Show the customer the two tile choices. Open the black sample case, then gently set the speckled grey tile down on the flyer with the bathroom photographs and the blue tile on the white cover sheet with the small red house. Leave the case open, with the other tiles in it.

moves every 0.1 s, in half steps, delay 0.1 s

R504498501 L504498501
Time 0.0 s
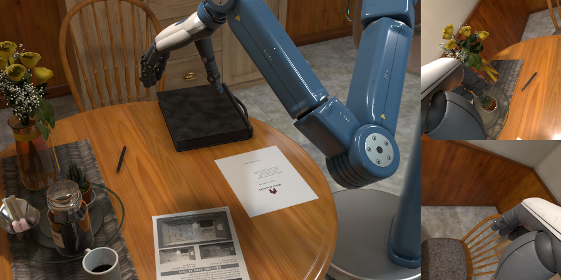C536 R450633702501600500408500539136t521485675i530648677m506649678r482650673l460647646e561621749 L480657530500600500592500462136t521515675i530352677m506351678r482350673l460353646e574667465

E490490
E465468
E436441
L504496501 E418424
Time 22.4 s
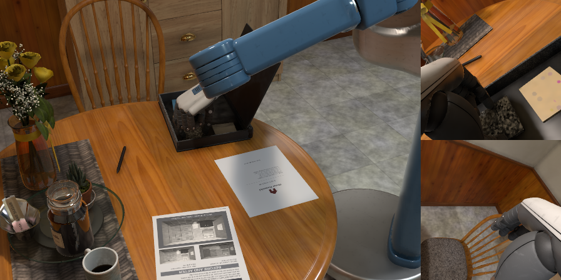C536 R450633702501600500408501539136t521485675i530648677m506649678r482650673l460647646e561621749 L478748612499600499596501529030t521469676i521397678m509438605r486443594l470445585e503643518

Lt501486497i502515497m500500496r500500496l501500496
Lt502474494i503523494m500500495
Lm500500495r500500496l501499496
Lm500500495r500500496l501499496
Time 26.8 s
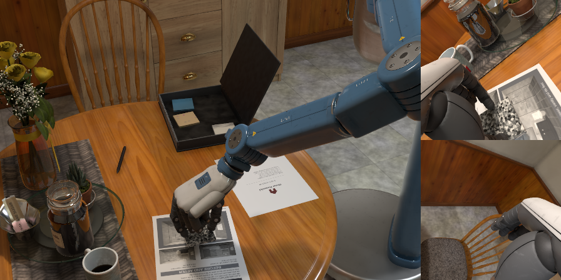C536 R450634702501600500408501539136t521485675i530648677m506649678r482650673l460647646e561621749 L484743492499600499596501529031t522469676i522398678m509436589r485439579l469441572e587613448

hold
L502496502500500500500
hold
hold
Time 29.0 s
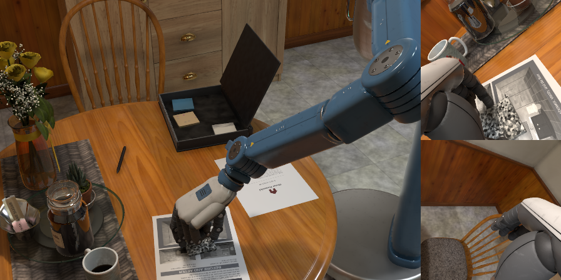C536 R450633702501600500408501539136t521485675i530648677m506649678r482650673l460647646e561621749 L484750491499600500596501529042t521478676i521389678m509439604r486442589l470445583e581614450

Lt500501500i500501500r500500503l501500502
Lt500498500r500500503
L502494502r500500503
Lr500501502
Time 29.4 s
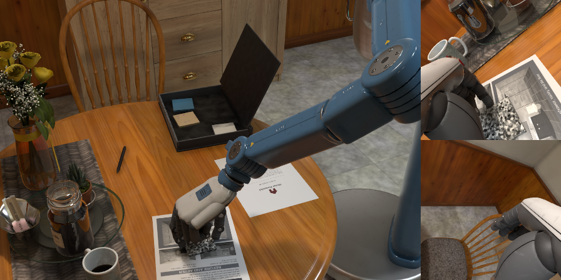C536 R450633702501600500408501539136t521485675i530648677m506649678r482650673l460647646e561621750 L484750492499600500596501529043t521478676i521390678m509438606r486442592l470445585e581614450

hold
L502486500
L502470500
L502450502e526494495
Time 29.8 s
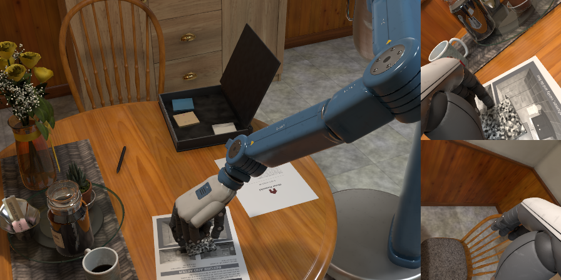C536 R450634702501600500408501539136t521485675i530648677m506649678r482650673l460647646e561621750 L484746491499600499596501529043t521478676i521390678m509438606r486443593l470445585e583614449

L502432504e536490494
L500426520500502500500e530490495
L499434546500504500500
L496454577
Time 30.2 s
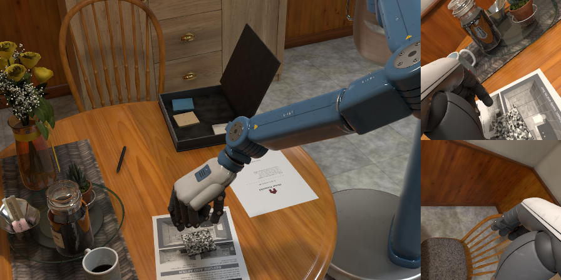C536 R451633702501600500408501539136t521485675i530648677m506649678r482650673l460647646e561621750 L484734496498600500596502528043t521478676i521390678m509438606r486443593l470445585e590612448

L494476597
L495490609500504500500
L495496613
L497496613500504498500
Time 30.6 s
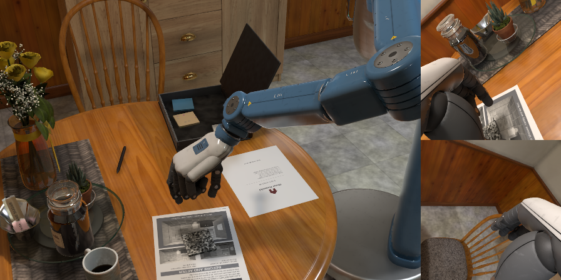C536 R450634702501600500408501539136t521485675i530648677m506649678r482650673l460647646e561621749 L482730517498600499596502527043t521478676i521390678m509438606r486443593l470445585e578614450

L497494611
L497494611500504500500
L495494611
L495494611500504500500
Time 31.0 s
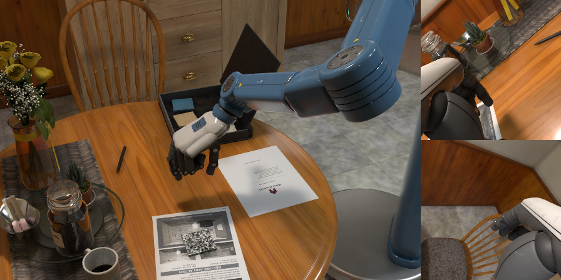C536 R451633702501600500408501539136t521485675i530648677m506649678r482650673l460647646e561621749 L481730543498600500597502525043t521478676i521390678m509438606r486443593l470445585e559618457

L495494611
L497494611500504498500e396522565
L495494609e395516573
L493492609500504500500
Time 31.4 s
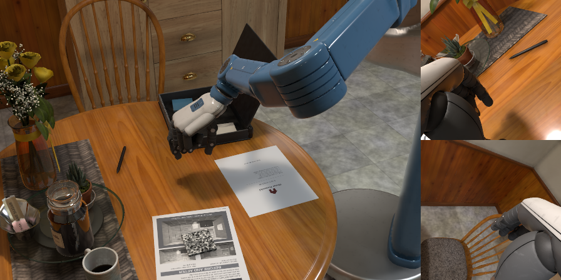C536 R450634702501600500408501539136t521485675i530648677m506649678r482650673l460647646e561621749 L479729563499600500597501523043t521478676i521390678m509438606r486443593l470445585e538623470

L495494611
L497494611500504500500
L497494611e413514593
L497494609500504500500
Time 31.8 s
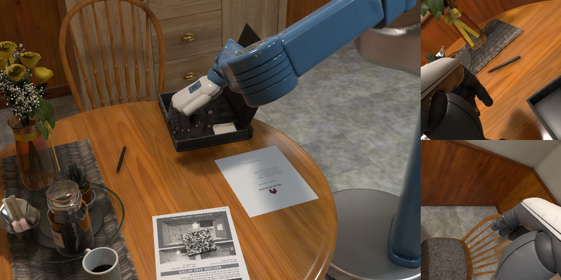C536 R450633702501600500408501539136t521485675i530648677m506649678r482650673l460647646e561621749 L477728589499600500598501521043t521478676i521390678m509438606r486443593l470445585e519627487

L495492609
L495492609500504500500e434514601
L495492611e438514607
L495494611500504502500e444512606
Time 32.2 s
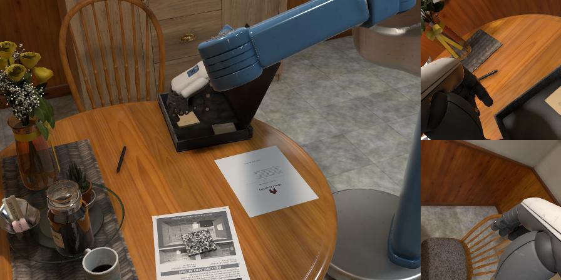C536 R450633702501600500408501539136t521485675i530648677m506649678r482650673l460647646e561621749 L476727612499600500598501519043t521478676i521390678m509438606r486443593l470445585e505629508

L497494609
L495492609
L495492609500502500500e465512606
L497494609500504500500e471512606
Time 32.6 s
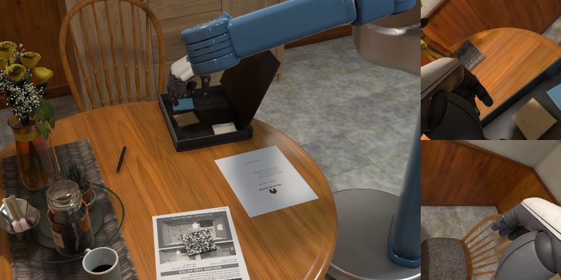C536 R450633702501600500408501539136t521485675i530648677m506649678r482650673l460647646e561621749 L474726635499600499599501517043t521478676i521390678m509438606r486443593l470445585e496632530

L497494609500504502500e476512603
L497498607502504502500e482512602
L496502603502504502500e488514600
L497518587e495522587
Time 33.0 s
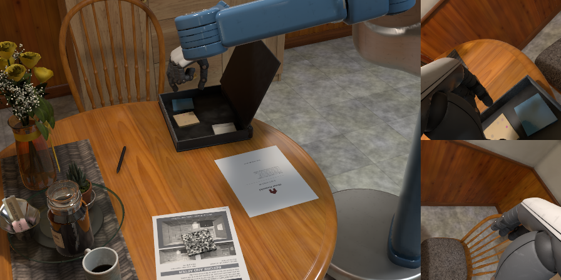C536 R450633702501600500408501539136t521485675i530648677m506649678r482650673l460647646e561621749 L473727657500600499599501515043t521478676i521390678m509438606r486443593l470445585e492634551

L499540564502502502500e501532568
L500550536502504502500e504532544
L501546512
L502530500
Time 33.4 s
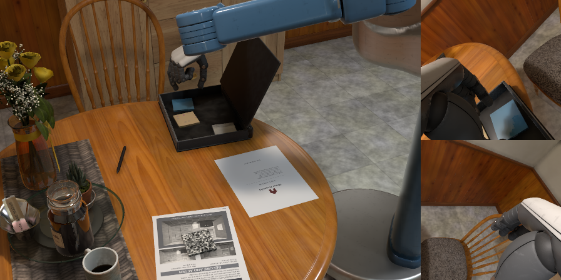C536 R450633702501600500408501539136t521485675i530648677m506649678r482650673l460647646e561621749 L472736664500600499599501513043t521478676i521390678m509438606r486443593l470445585e492639561

hold
L502502496
L502498498
hold
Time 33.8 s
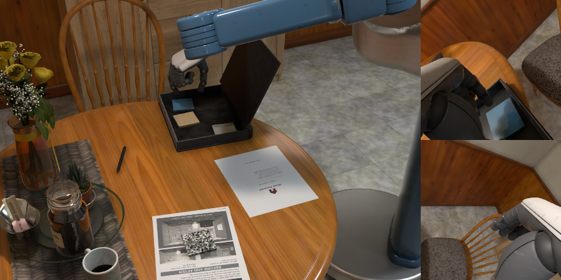C536 R451633702501600500408501539136t521485675i530648677m506649678r482650673l460647646e561621749 L472738664499600500599501513043t521478676i521390678m509438606r486443593l470445585e493641560

hold
hold
L502498498
hold
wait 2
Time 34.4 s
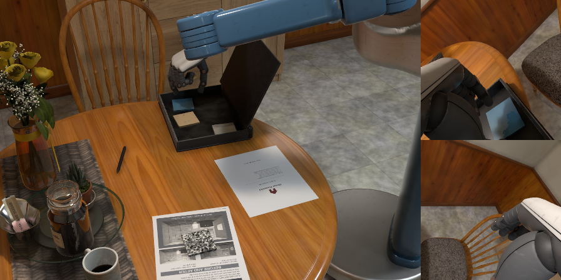C536 R451633702501600500408501539136t521485675i530648677m506649678r482650673l460647646e561621749 L472738663499600500599501513043t521478676i521390678m509438606r486443593l470445585e493641560

L492512497
L481528494
L479538492
L483534494
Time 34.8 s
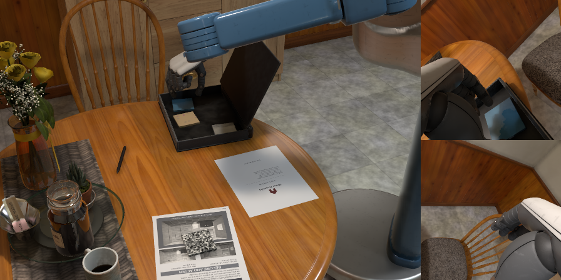C536 R451633702501600500408501539136t521485675i530648677m506649678r482650673l460647646e561621749 L469743663499600500599501513043t521478676i521390678m509438606r486443593l470445585e493643560

L491526495e503512508
L498518498
L502512500
L502508500
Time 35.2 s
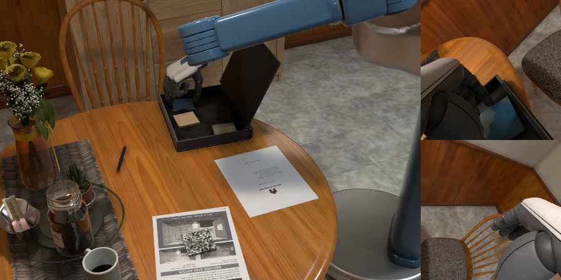C536 R451633702501600500408501539136t521485675i530648677m506649678r482650673l460647646e561621749 L468748662499600500599501513043t521478676i521390678m509438606r486443593l470445585e494645560

hold
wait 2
Lt500496500i500503500
Lt500493500i500506500
Lt500490500i500510500
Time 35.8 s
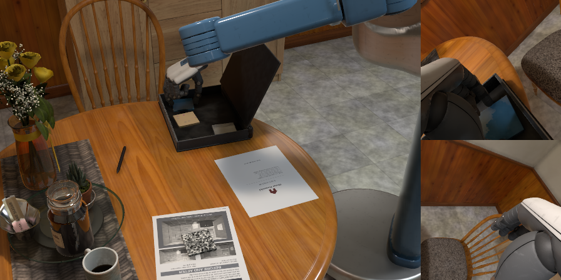C536 R451633702501600500408501539136t521485675i530648677m506649678r482650673l460647646e561621749 L467749662499600500599501513040t521476676i521391678m509438606r486443593l470445585e494646560

Lt500489500i500511500
Lt501491499i501509499m500500498r500500499l500500499
Lt502483496i502518496m500501495r500500496l500500496
Lt502475493i503526493l501500496
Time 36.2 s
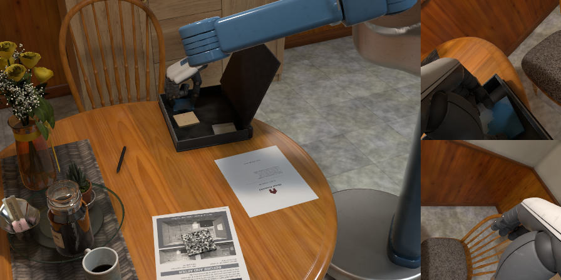C536 R451633702501600500408501539136t521485675i530648677m506649678r482650673l460647646e561621749 L467748662499600500599501513029t521468676i521397678m509438604r486443592l470445583e494646560

Lt502475494m500500495r500500496l501499496
Lm500500495r500500496l501499496
Lr500500496
Lm500500496r500499496l501499497
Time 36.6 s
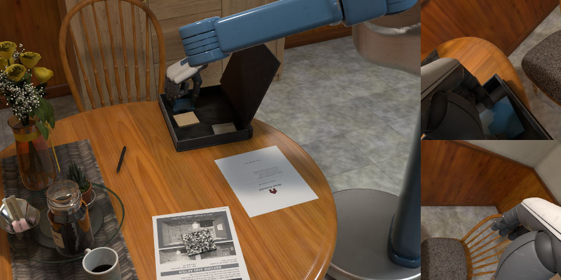C536 R451633702501600500408501539136t521485675i530648677m506649678r482650673l460647646e561621749 L467748662499600500599501513029t521468676i521397678m509438597r486443586l470444578e494646560

Lm500500496r500499496l500499497
hold
Lm500500496r499499496l500499497
L504498500
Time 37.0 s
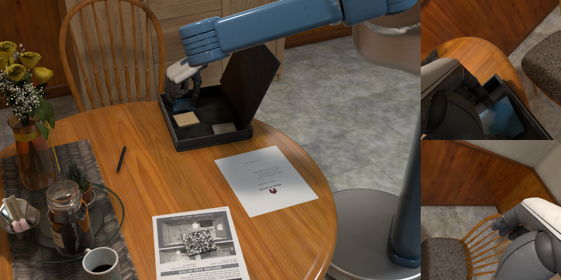C536 R451633702501600500408501539136t521485675i530648677m506649678r482650673l460647646e561621749 L467748662499600500599501513029t521468676i521397678m509438593r486442582l470443575e494646560

L504494500m500499497r499498498l500499498
L502488502
L502476502m500498498r500498499l500499499
L502464500
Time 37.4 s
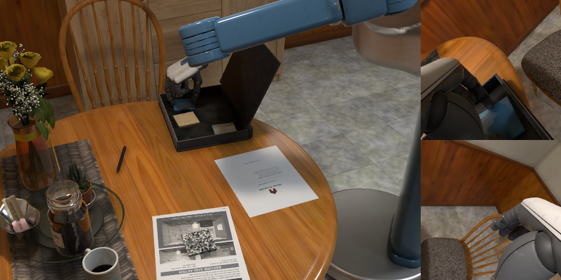C536 R450633702501600500408501539136t521485675i530648677m506649678r482650673l460647646e561621749 L468747662499600500599501513030t521468676i521397678m509437590r486440580l469442573e494645560

L502450500e494476499
L500438498e492466501
L507432491500504500500
L516430476500508500500
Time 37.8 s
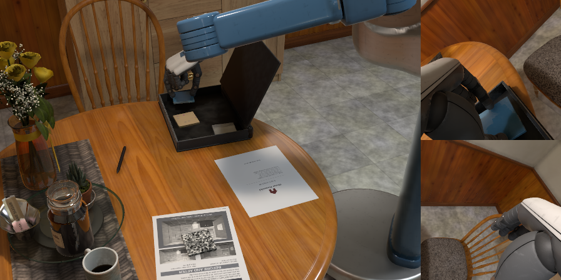C536 R450633702501600500408501539136t521485675i530648677m506649678r482650673l460647646e561621749 L468735661498600500599502512030t521468676i521397678m509436589r486440580l469441572e492638557

L529444453498516500500
L543466431498526498500e505472415
L554488414500532498500e514474396
L555496410500534498500e521478387
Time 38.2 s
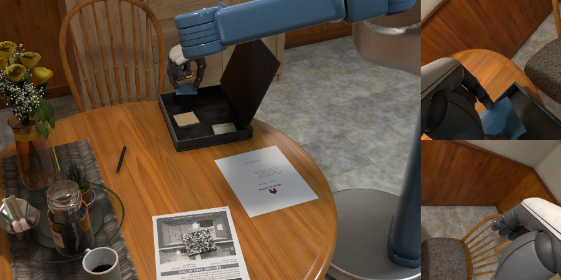C536 R451633702501600500408501539136t521485675i530648677m506649678r482650673l460647646e561621749 L474727651498600500600502498030t521468676i521397678m509436589r486440580l469441572e494632540

L555498410500536498500e529480387
L557500410500534498500e536484384
L557500410502534498500e546484381
L557498412500534496500
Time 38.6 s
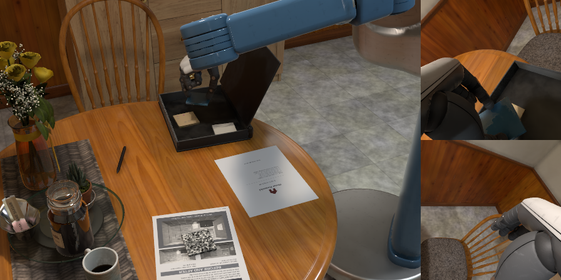C536 R450633702501600500408501539136t521485675i530648677m506649678r482650673l460647646e561621749 L486727632497600500596503474030t521468676i521397678m509436589r486440580l469441572e501628515

L555498412500534496500
L555498412500534498500
L557498410502534498500e581478385
L557498410502534498500
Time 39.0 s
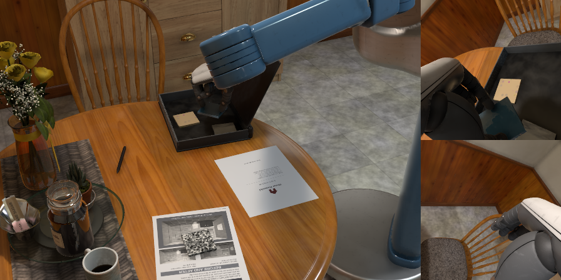C536 R450633702501600500408501539136t521485675i530648677m506649678r482650673l460647646e561621749 L497727614498600500587502450030t521468676i521397678m509436589r486440580l469441572e516625491

L557498412502534498500
L555498412502534498500
L555498412500534498500
L555498412500534498500
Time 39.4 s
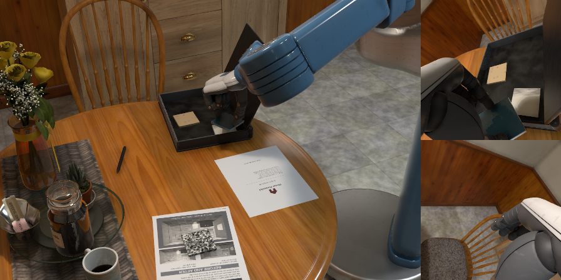C536 R451633702501600500408501539136t521485675i530648677m506649678r482650673l460647646e561621749 L510727593498600500570502428030t521468676i521397678m509436589r486440580l469441572e539621468

L556498414502532496500
L550498419502530496500
L546500423502530498500e606482451
L543502427500528498500
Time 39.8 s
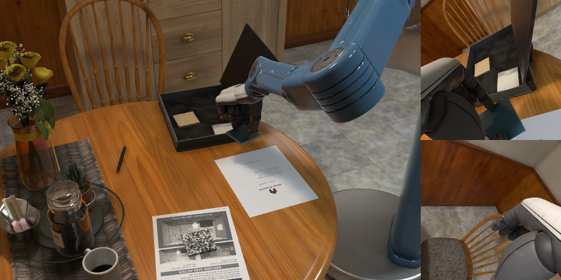C536 R451633702501600500408501539136t521485675i530648677m506649678r482650673l460647646e561621749 L519727578498600501554502416030t521468676i521397678m509436589r486440580l469441572e566618454

L543504429500526498500
L541512433500524498500
L539526434500524498500
L531544449500518498500
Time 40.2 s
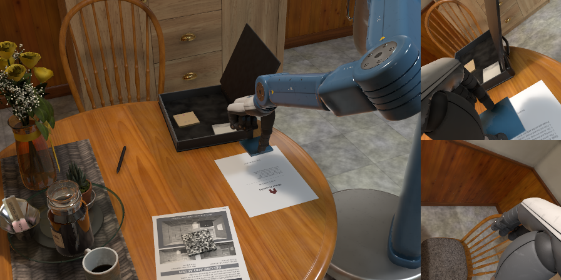C536 R451633702501600500408501539136t521485675i530648677m506649678r482650673l460647646e561621749 L529730562498600501534502406030t521468676i521397678m509436589r486440580l469441572e581611450

L517558472500510498500
L507558491
L502546498
L504526500
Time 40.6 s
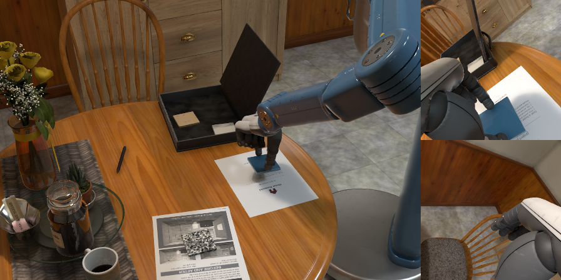C536 R450634702501600500408501539136t521485675i530648677m506649678r482650673l460647646e561621749 L531742558499600502530502405030t521468676i521397678m509436589r486440580l469441572e575612451

hold
hold
hold
hold
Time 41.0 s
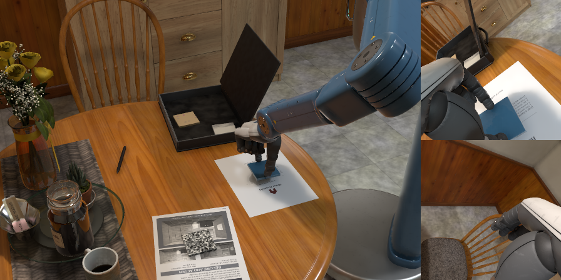C536 R451633702501600500408501539136t521485675i530648677m506649678r482650673l460647646e561621749 L531743558499600502530502405030t521468676i521397678m509436589r486440580l469441572e575612451

hold
hold
L502498504
L503498506
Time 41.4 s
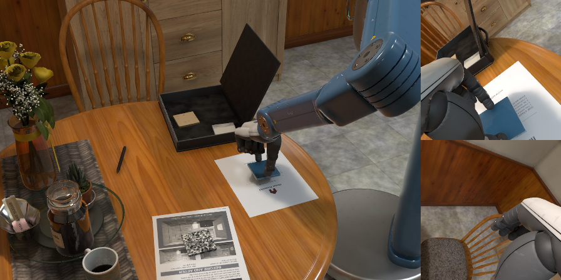C536 R450634702501600500408501539136t521485675i530648677m506649678r482650673l460647646e561621749 L531743558499600502530502405030t521468676i521397678m509436589r486440580l469441572e574612451

hold
hold
L502500502
L502512500
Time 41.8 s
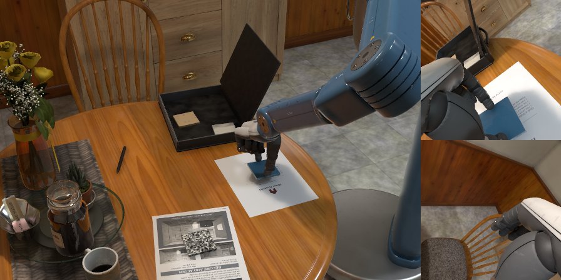C536 R450633702501600500408501539136t521485675i530648677m506649678r482650673l460647646e561621749 L531743558499600502530502405030t521468676i521397678m509436589r486440580l469441572e574613452

L504524502
L504526502
L502518502
L502510500
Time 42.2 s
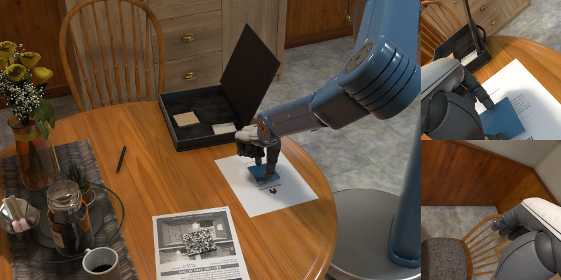C536 R450634702501600500408501539136t521485675i530648677m506649678r482650673l460647646e561621749 L531748558500600501530502405030t521468676i521397678m509436589r486440580l469441572e570615453

L504506502
L504506502
L504506502
L502504502
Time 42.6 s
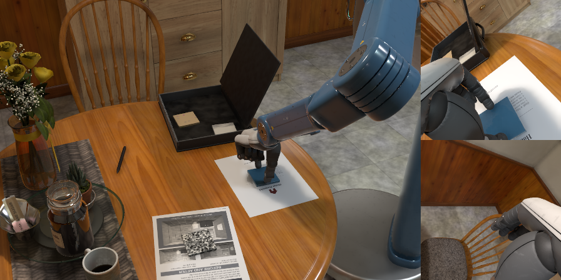C536 R451633702501600500408501539136t521485675i530648677m506649678r482650673l460647646e561621749 L531750558499600502530502405030t521468676i521397678m509436589r486440580l469441572e569616453

L502500502
hold
hold
hold
hold
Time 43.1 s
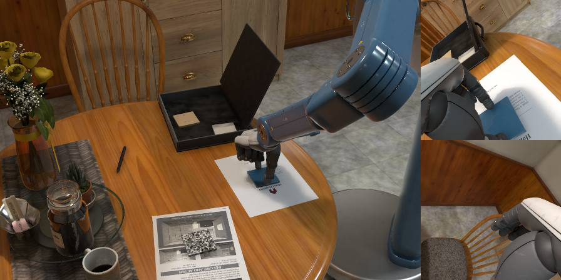C536 R450633702501600500408501539136t521485675i530648677m506649678r482650673l460647646e561621749 L531750558499600501530502405030t521468676i521397678m509436589r486440580l469441572e569616453

hold
L504498502
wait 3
L502500502
L502502502
L504502502
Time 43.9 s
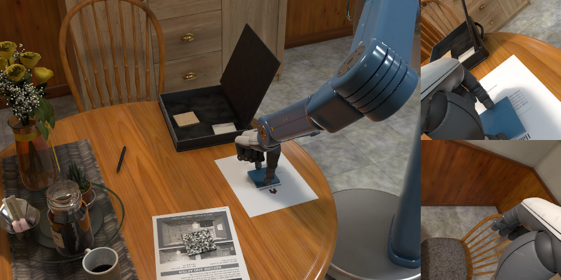C536 R450633702501600500408501539136t521485675i530648677m506649678r482650673l460647646e561621749 L531751558499600501530501405030t521468676i521397678m509436589r486440580l469441572e569616453

hold
L504502502500500500500
hold
Lt502475494r500499499
